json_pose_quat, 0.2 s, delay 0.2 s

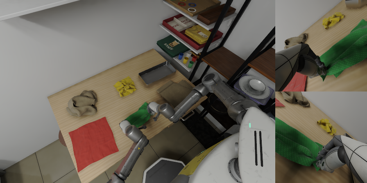R 535 -114 51, 1 0 -100, 100 1 1, 0, tips 17 43 134, 25 57 135, 6 58 135, -11 52 131. L 528 112 51, 0 0 -100, -100 -1 0, 0, tips 17 -44 136, 24 -52 135, 6 -55 138, -12 -51 132. Base. Camera 194 273 1087, 45 -33 -83, -57 -82 2
{"right": {"position": [0.535, -0.114, 0.051], "rotation": [0.005, 0.704, 0.710, 0.004], "gripper": 0.000, "thumb": [0.017, 0.043, 0.134], "index": [0.025, 0.057, 0.135], "middle": [0.006, 0.058, 0.135], "ring": [-0.011, 0.052, 0.131]}, "left": {"position": [0.528, 0.112, 0.051], "rotation": [0.002, 0.710, -0.704, -0.002], "gripper": 0.000, "thumb": [0.017, -0.044, 0.136], "index": [0.024, -0.052, 0.135], "middle": [0.006, -0.055, 0.138], "ring": [-0.012, -0.051, 0.132]}, "base": [0.000, 0.000, 0.000]}

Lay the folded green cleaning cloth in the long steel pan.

{"right": {"position": [0.536, -0.114, 0.060], "thumb": [0.018, 0.051, 0.131], "index": [0.023, 0.052, 0.133], "middle": [0.006, 0.056, 0.134], "ring": [-0.011, 0.053, 0.131]}, "left": {"position": [0.530, 0.112, 0.060], "thumb": [0.019, -0.058, 0.131], "index": [0.023, -0.047, 0.133], "middle": [0.006, -0.048, 0.134]}}
